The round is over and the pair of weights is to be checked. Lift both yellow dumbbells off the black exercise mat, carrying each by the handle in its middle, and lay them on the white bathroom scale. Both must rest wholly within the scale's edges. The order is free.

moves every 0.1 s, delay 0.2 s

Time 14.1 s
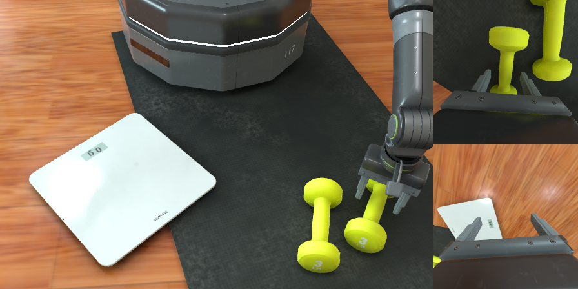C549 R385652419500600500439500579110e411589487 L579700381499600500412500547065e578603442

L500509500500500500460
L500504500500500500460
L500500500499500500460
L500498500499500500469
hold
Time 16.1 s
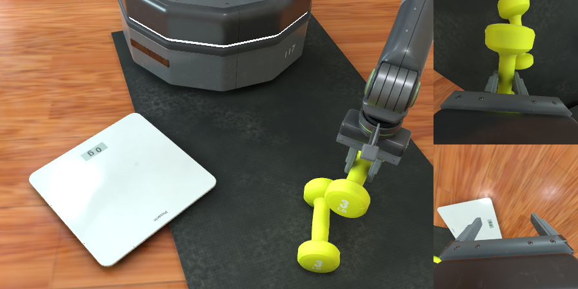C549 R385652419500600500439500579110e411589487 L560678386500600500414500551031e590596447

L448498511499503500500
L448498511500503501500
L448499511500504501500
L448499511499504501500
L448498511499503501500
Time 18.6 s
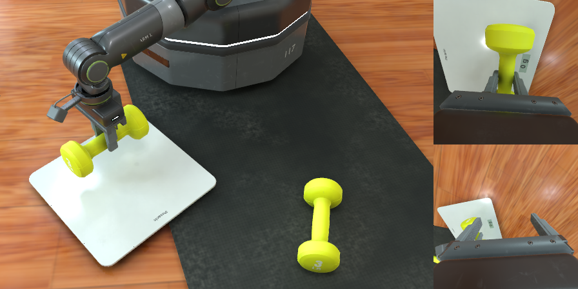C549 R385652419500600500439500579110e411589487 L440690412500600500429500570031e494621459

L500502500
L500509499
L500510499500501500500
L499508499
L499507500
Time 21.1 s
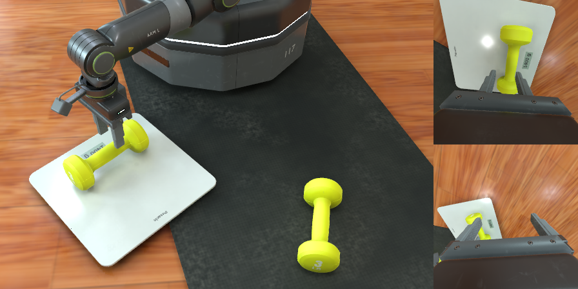C549 R385652419500600500439500579110e411589487 L447679409500600500426500567044e501623459

L551495481500493500500
L552499481500492499500
L551501481500492499500
L552501481500491500500
L552501481500491500500
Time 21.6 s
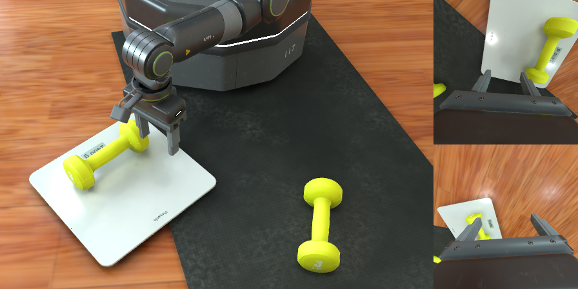C549 R385652419500600500439500579110e411589487 L475676399500600499418501557065e524626453

L551501482500491500500
L550501482500491500500
L551500481500491500500
L551500481500492500500
L551501481500492500500
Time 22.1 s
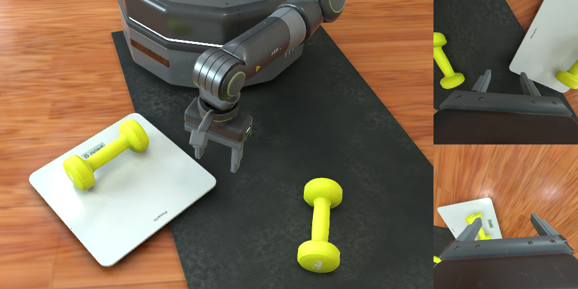C549 R385652419500600500439500579110e411589487 L504677388500600500409500541065e549620446

L551501482500492500500
L551500482499492499500
L549501482499493499500
L546502483500494500500
L541502485500495500500
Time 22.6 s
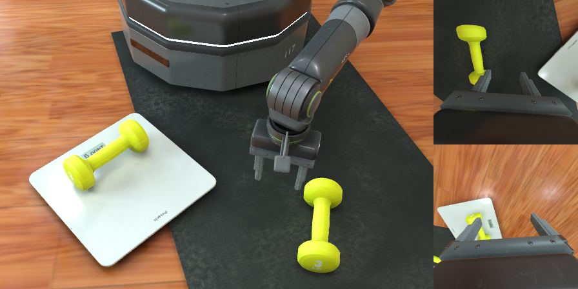C549 R385652419500600500439500579110e411589487 L532679378501600500404501527065e568609440

L534504488500496500500
L525507491499497500500
L517508494
L509505497
hold
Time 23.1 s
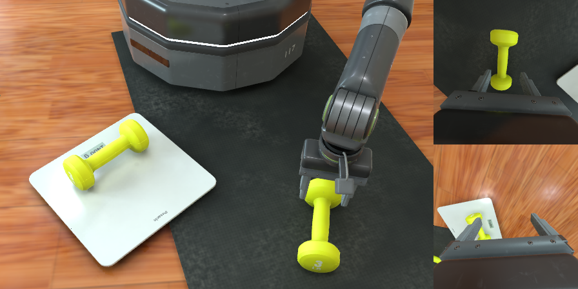C549 R385652419500600500439500579110e411589487 L549682372500600500402500520065e573604437

hold
hold
hold
L500506501
L500515501
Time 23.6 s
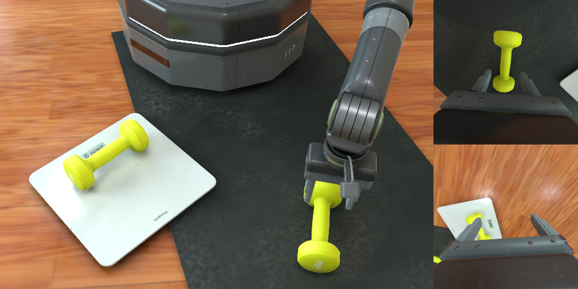C549 R385652419500600500439500579110e411589487 L550683371500600499402500521065e573604437

L500522501
L500526501500500500500
L500526500
L500524500
L500520501
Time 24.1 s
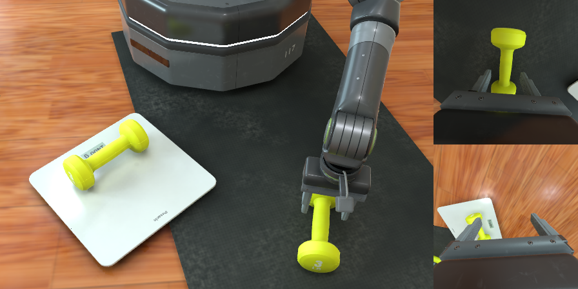C549 R385652419500600500439500579110e411589487 L550695372500600500402500521065e565608436

L500516500500500500460
L499512500500500500460
L500508501499500499460
L500504501
L500500501500500500460
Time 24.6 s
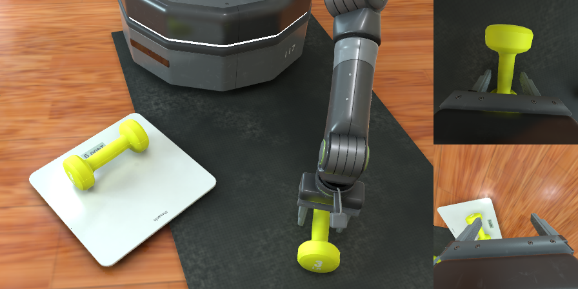C549 R385652419500600500439500579110e411589487 L550705372501600500402501521060e557610433

L500498500500500500460
L500498500500500500468
hold
hold
hold
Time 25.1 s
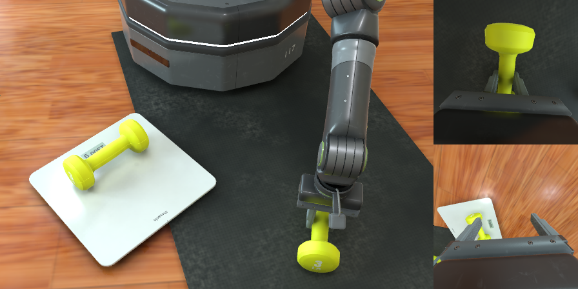C549 R385652419500600500439500579110e411589487 L550705372501600500402501520031e557610433

hold
hold
L499492500
L499484500
L499474498
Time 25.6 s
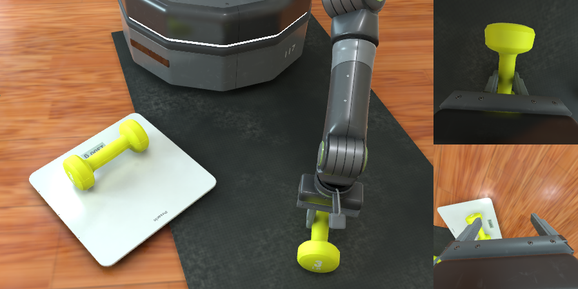C549 R385652419500600500439500579110e411589487 L550705372501600500402501521031e557610434

L497466498499501500500
L490458501499503500500
L481458503500504500500
L468466506500506500500
L456476509500508501500
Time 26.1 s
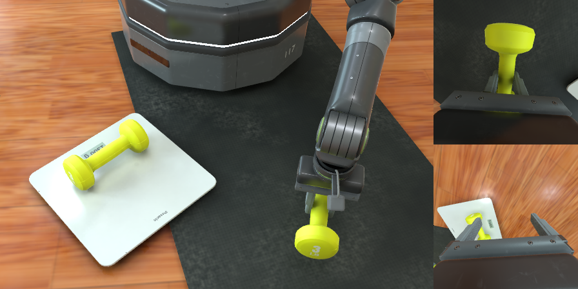C549 R385652419500600500439500579110e411589487 L545689373501600500403501524031e568608438

L449485511499509501500
L447492511499509500500
L446496512500510500500
L446496511500511501500
L446496512500510501500
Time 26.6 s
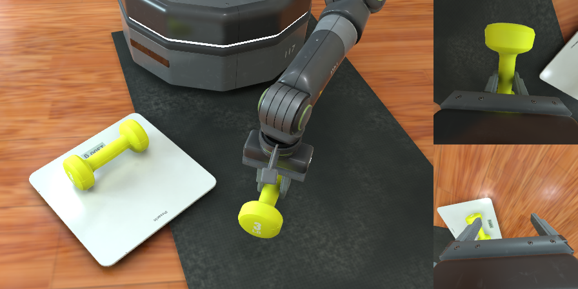C549 R385652419500600500439500579110e411589487 L518684379501600500409501541031e555615440

L447496512499510501500
L446497512499511501500
L447497511500510500500
L448496512500509500500
L450496512500508501500
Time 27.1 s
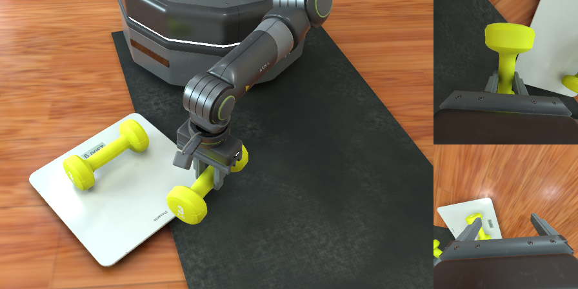C549 R385652419500600500439500579110e411589487 L488685385501600500419501558031e532622443

L454497511500507501500
L459497509499506501500
L466498508499505500500
L472500506500504500500
L479502505
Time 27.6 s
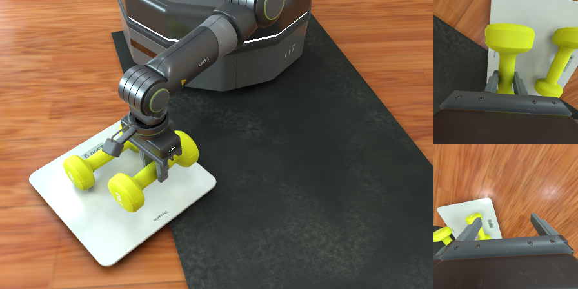C549 R385652419500600500439500579110e411589487 L464687391501600499427501569031e512621446

L487502503500502501500
L494500502
L498496500499500500500
hold
hold
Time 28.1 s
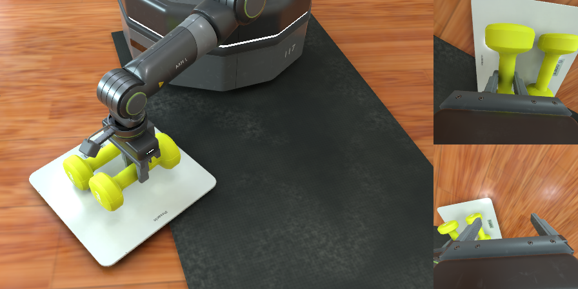C549 R385652419500600500439500579110e411589487 L458690392500600500429500571031e507620445

L501501500
L501508500
L501511501
L500508501500501500500
L500506500
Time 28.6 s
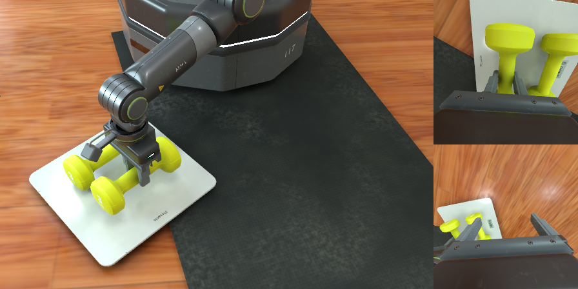C549 R385652419500600500439500579110e411589487 L458695392500600499429500571031e506619445

L500505500
L500502500
L500503500500500500513
L499501499
L500499501
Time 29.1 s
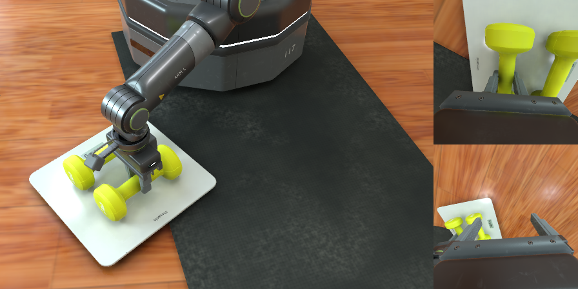C549 R385652419500600500439500579110e411589487 L458700392500600500430500571031e503618443

L501500501
hold
hold
hold
hold
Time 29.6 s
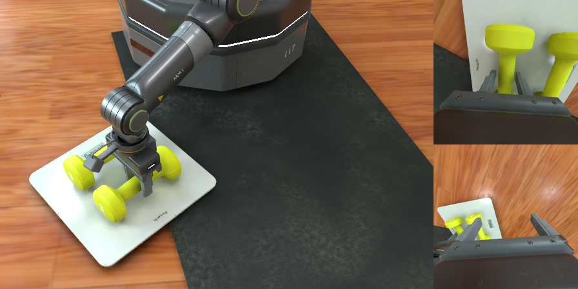C549 R385652419500600500439500579110e411589487 L458700392500600500430500571044e503618443

hold
hold
L500491501
L500482501
L500474500
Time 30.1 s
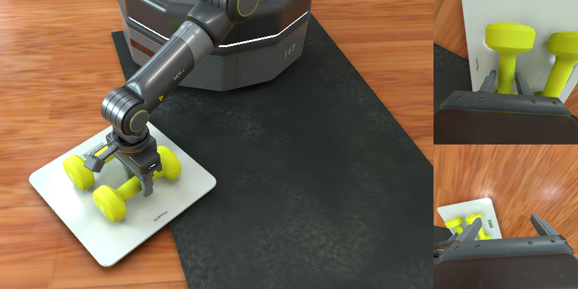C549 R385652419500600500439500579110e411589487 L458699392500600500430500571044e504618444

L501469500
L503464503
L504461505500500500540
L507462509500500499540
L509466511500500499540
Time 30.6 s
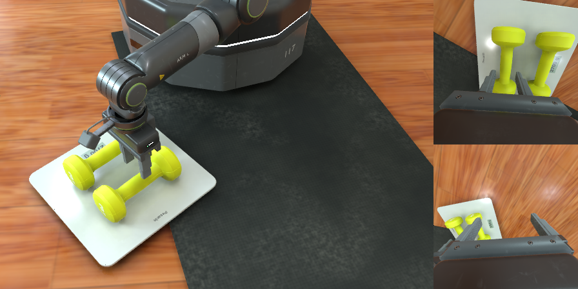C549 R385652419500600500439500579110e411589487 L459681393500600499430500571044e509621447

L509472512500500500540
L509477511501500500540
L507482509501500500540
L505487507500500499538
L503493505
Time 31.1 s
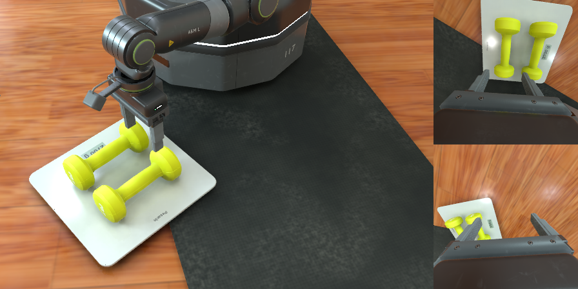C549 R385652419500600500439500579110e411589487 L464667399500600500430500571084e514624451

L501497502
hold
hold
hold
hold
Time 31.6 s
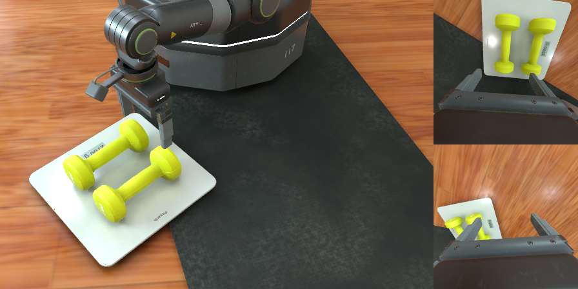C549 R385652419500600500439500579110e411589487 L464665400501600500430501571110e514624452

hold
hold
hold
hold
hold
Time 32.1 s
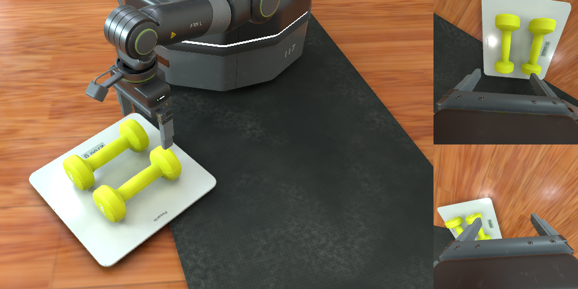C549 R385652419500600500439500579110e411589487 L464665400501600500430501571110e514624452

hold
hold
hold
hold
hold
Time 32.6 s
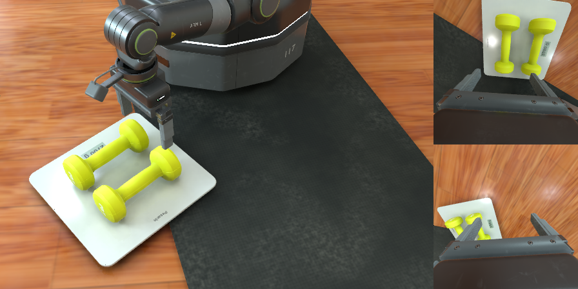C549 R385652419500600500439500579110e411589487 L464665400501600500430501571110e514624452

hold
hold
hold
hold
hold
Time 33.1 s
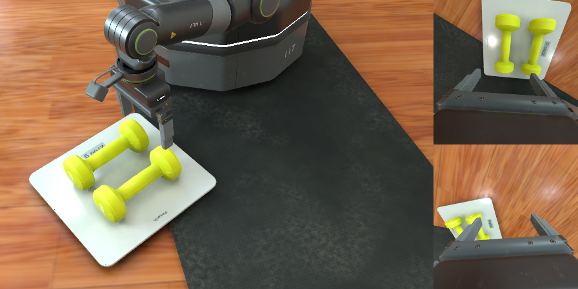C549 R385652419500600500439500579110e411589487 L464665400501600500430501571110e514624452

done
